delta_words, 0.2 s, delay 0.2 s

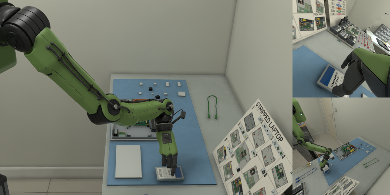R 126 926 1108, 6 100 -2, 12 -2 -99, 38, tips 15 10 125, 15 83 125, 7 43 74, -10 40 66. Base. Camera 978, 2 49 87, 100 -4 0

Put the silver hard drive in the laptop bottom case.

R left 1 near 2 cw 1 close 1t500500500i500500500m500500500r500501499
